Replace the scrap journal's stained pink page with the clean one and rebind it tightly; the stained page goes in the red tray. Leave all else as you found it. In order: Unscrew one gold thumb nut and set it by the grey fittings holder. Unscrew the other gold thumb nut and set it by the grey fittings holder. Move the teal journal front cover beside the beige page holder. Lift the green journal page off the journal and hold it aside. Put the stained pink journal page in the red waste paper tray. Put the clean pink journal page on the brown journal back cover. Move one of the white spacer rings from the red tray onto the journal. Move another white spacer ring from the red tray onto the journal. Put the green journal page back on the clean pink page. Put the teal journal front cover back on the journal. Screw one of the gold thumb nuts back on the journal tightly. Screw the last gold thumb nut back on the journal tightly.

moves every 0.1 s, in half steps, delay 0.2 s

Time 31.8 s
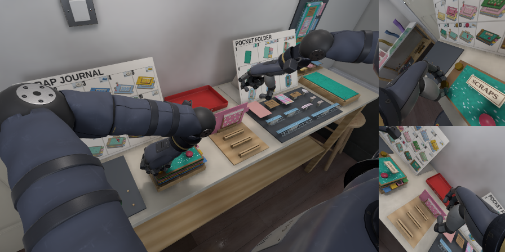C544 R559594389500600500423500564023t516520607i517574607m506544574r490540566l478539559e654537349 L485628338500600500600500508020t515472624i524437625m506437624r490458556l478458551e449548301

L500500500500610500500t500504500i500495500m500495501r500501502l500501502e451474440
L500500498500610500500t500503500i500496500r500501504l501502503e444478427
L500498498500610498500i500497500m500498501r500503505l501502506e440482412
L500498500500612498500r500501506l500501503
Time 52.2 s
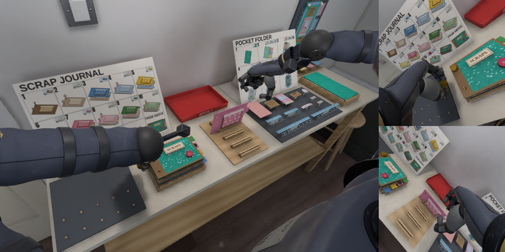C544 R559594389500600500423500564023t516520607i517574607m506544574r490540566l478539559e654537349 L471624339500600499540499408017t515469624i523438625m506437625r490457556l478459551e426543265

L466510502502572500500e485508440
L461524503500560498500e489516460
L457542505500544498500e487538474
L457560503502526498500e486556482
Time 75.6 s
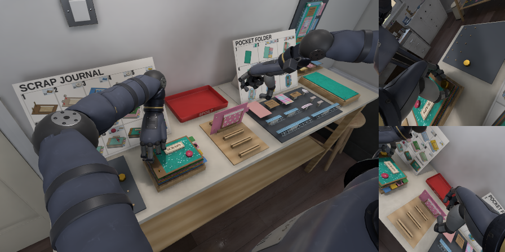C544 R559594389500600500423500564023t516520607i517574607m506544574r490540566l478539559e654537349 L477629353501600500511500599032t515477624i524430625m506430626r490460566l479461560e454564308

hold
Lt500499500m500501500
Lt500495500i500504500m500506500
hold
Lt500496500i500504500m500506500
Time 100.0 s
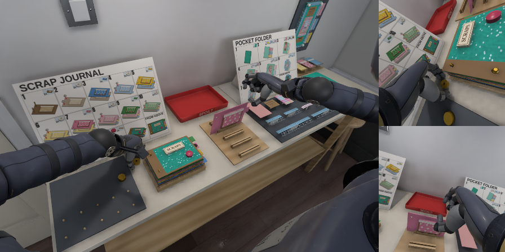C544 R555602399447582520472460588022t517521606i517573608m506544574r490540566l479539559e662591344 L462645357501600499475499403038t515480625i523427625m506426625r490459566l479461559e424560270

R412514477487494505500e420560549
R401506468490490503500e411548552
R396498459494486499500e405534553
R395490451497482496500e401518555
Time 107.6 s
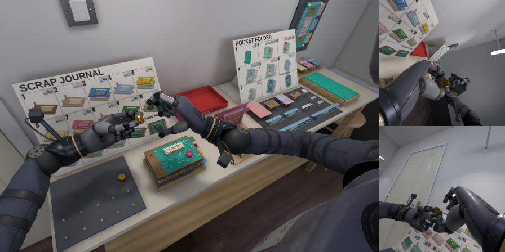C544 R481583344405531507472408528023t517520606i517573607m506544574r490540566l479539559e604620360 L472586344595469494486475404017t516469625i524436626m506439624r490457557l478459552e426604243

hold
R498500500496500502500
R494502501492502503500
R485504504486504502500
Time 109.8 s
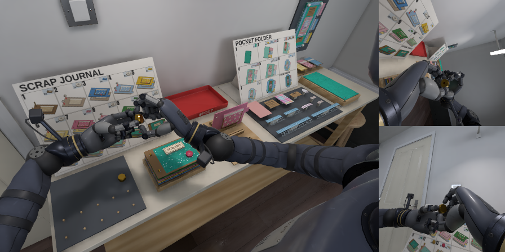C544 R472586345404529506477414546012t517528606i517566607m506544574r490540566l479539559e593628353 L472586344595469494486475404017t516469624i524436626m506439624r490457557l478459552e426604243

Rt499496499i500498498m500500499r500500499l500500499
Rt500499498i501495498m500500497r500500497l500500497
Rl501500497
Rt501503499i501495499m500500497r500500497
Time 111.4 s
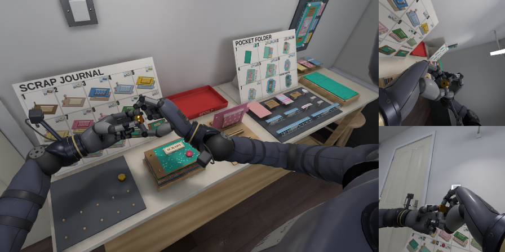C544 R472586345404529506477414546010t518528607i518563608m506545563r490541557l478542551e593628353 L472586344595469494486475404020t515472625i524435625m506438624r490457557l478459552e426604243

Rt499502498m500500499r500501499 Lt500507500i500495500m500492501r500502504
Ri501494497r500501499 Lt500505500m500494501r500500504l501503503
Lr500500504l501502503
Ri501493497 Li500499500m500498500r500500503l501501505
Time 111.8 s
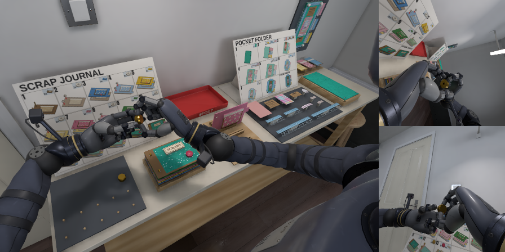C544 R472586345404529506477414546010t518529606i518563608m506545563r490542556l478542551e593628353 L472586344595468494486475404034t515478625i524429625m506429625r490459560l478460554e426604243

hold
Lr500500502
Lr500500502
Ll500500501
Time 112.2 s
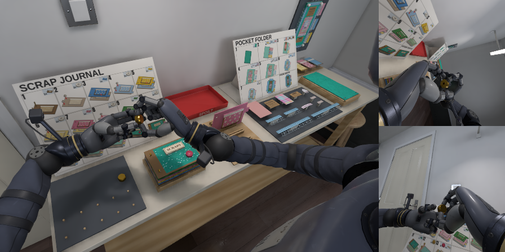C544 R472586345404529506477414546010t517529606i518563608m506545563r490543556l478542551e593628353 L472586344595469494486475404036t515479625i524428626m507428625r490459564l479461559e426604243

Lr500501501
Lr500501501
hold
L498500500
L496500500e504508500
L490502501e508514501
L482506502e508514503
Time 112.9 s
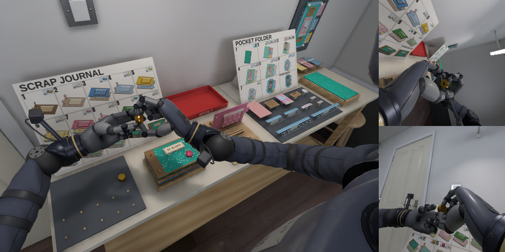C544 R472586345404529506477414546010t517529606i518563608m506545563r490543556l478542551e593628353 L472586344595469494486475404037t515479625i524428626m507427625r490460566l479461559e427604243

L471510503e509516505
L462512501e511520509
L451516502502500502500e514524514
L445518501501500506500e514522518
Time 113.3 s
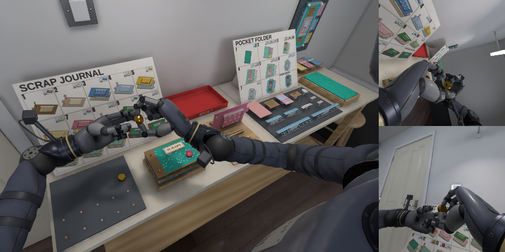C544 R472586345404529506477414546010t517529606i518563608m506545563r490543556l478542551e593628353 L466588344595469494486475404037t515479625i524428626m507427625r490460566l479461559e429608245

L448516498503502512500e508508519
L457514493504502521500e496492514
R500502502500500496500 L467510488507502529500e487478507
R498508502499500490500 L476506485508504533500
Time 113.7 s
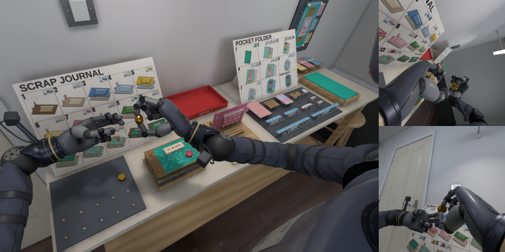C544 R472586345404529506477414546010t517529606i518563608m506545563r490543556l478542551e593628353 L455592344597477493487476404037t515479625i524428626m507427625r490460566l479461559e430610248

R494514501498500482500 L480504485508504535500
R490520503499500474500 L482504486508504537500
R485524504498500468500e486442549 L484506484508504537500
R483530506498500464500e480436548 L484506484508504537500
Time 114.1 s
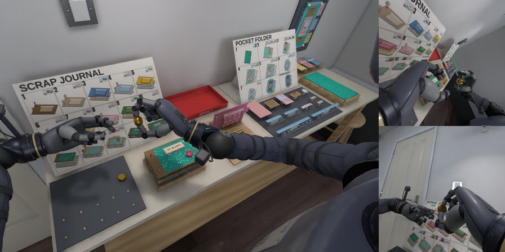C544 R470589345409540506467418546010t517529606i518563608m506545563r490543556l478542551e592622358 L450594340599503490491478403037t515479625i524428626m507427625r490460566l479461559e427604248

R483532506499500462500e477436542 L484506484508504537500
R483530504497500461500 L484504484508504537500
R483528504497498461500t499501500i502493496 L484504484508504537500
R481530504499500462500 L484504484508504535500
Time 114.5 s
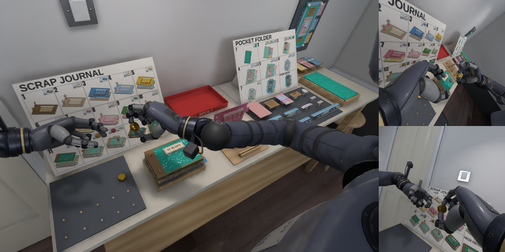C544 R467596347423563505446430548010t517529606i518563608m506545563r490543556l478542551e587609367 L447597337594531488493481402037t515479625i524428626m507427625r490460566l479461559e424598246

R481530506499500462500 L484506484508504535500
R481532504497500461500 L486506482508504537500
R481532506497500461500 L486506482508504537500
R479534506498500464500e453452504 L486510484508504537500
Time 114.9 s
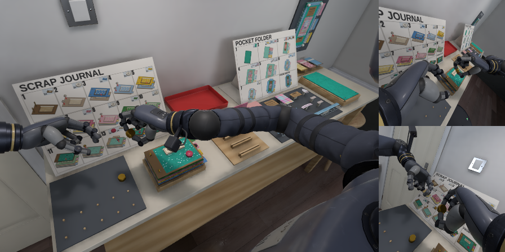C544 R464604348444582504429449549010t517528607i519563608m506545563r490543556l478542551e578599370 L443599333582555488495485401037t515479625i524428626m507427625r490460566l479461559e423594243

R473542509498500464500 L486514486508504535500
R464554512497500461500 L487520488508504535500
R454566513497500461500 L487528488508504537500
R450574514498500464500 L487534490508504537500
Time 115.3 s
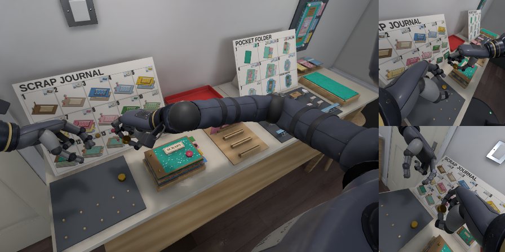C544 R459614350469595502418472549010t517528607i519563608m506545563r490543556l478542551e567591370 L439603330564576489496490401037t515479625i524428626m507427625r490460566l479461559e422591238

R452578516498500466500 L487536490508504535500
R456576515499500472500e436482464 L489538491508504535500
R467570510500500480500e449482470 L489540491508504537500
R479562508499500488500e467498476 L491540491508504537500
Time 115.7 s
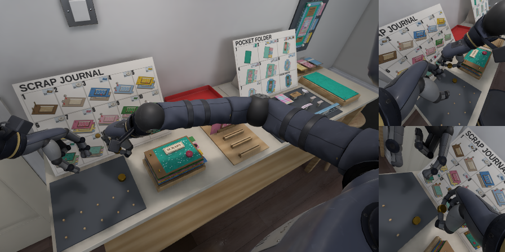C544 R450631352494600500413495549010t517528607i519563608m506545563r490543556l478542551e552588362 L435611328541591492495494400037t515479625i524428626m507427625r490460566l479461559e422590233

R492556503501500494500 L491540491508502535500
R500548502 L489538493508502535500
R500538500 L491534493506504533500
R500528500 L493528493505504527500
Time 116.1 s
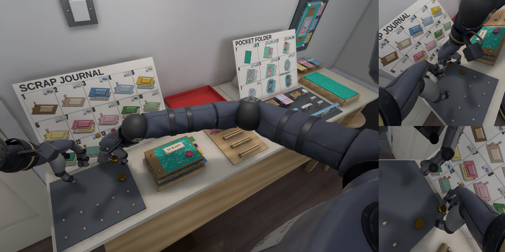C544 R447643353500600500413500549010t517528607i519563608m506545563r490543556l478542551e548590358 L432620327515599497494498400037t515479625i524428626m507427625r490460566l479461559e422589227

R500518500 L495520495504502519500
R502512500 L497512496503500510500
R502506500 L500504498502500504500
R500504500
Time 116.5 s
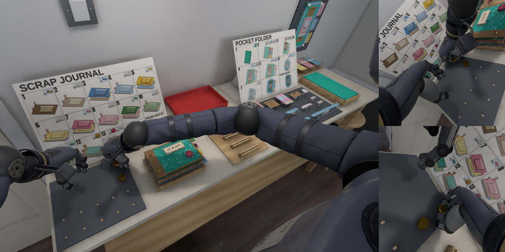C544 R447648353500600500413500549010t517528607i519563608m506545563r490543556l478542551e548592357 L430625326501600499492500400037t515479625i524428626m507427625r490460566l479461559e422588224

hold
L500500500
hold
hold
Ri500496498
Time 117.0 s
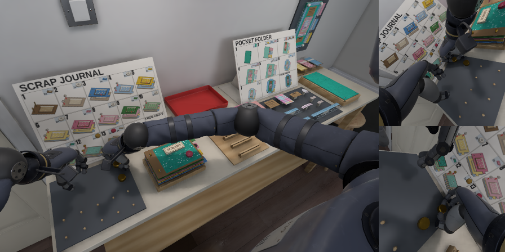C544 R447648353500600500413500549010t517528607i519563608m506545563r490543556l478542551e548593357 L430625326500600500492500400037t515479625i524428626m507427625r490460566l479461559e423588223

Rt500501500i500499500
Rt500499500i500501500
Rt500497500i500502500
Rt500495501i500504500
Rt499493501i499508500m500500502r500499501l500499501
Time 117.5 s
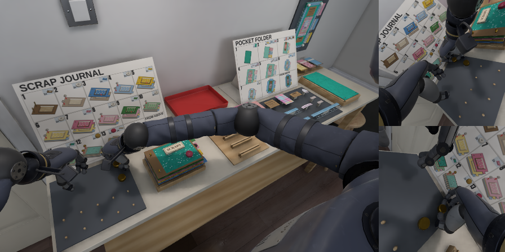C544 R447648353500600500413500549012t517527607i519564608m506545563r490543556l478542551e548593357 L430625326500600500492500400037t515479625i524428626m507427625r490460566l479461559e423588223

Rt499492500i499510500m500499506r500497503l500500503
Rt499493499i498506499m500498507r500498506l500499504
Ri499502500m500499507r500499504l501497504
Rt500500499m500500507r500500507l501498506
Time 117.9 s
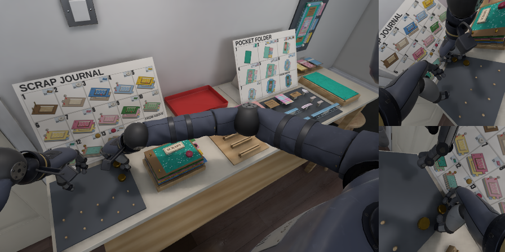C544 R447648353500600500413500549024t516519607i517573608m506544568r490540559l478541554e548593357 L430625326500600500492500400037t515479625i524428626m507427625r490460566l479461559e423588223

Rt500502500i500498500m500501504
Rt500505499i500496499m500501500r500500502l500501501
Rt501506499i501495498m500500497r500500497l501500497
R502498500t501506499i501495499m500500497r500500497l501500497
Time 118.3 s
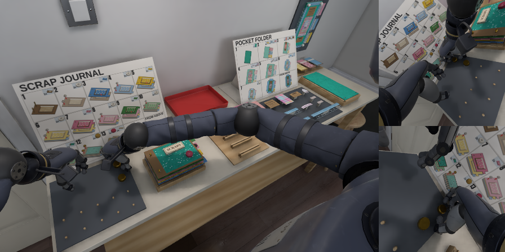C544 R447648353500600500413500549023t516520606i517571607m506544573r490540565l479539559e548593357 L430625326500600500492500400037t515479625i524428626m507427625r490460566l479461559e423588223

R502492500t500499501i499503501m500500502r500500502l500500502
R500482500i499504502r500500502l500500502
R500468500t500497501m500500503r500500502
R500446500r500500501l500500501
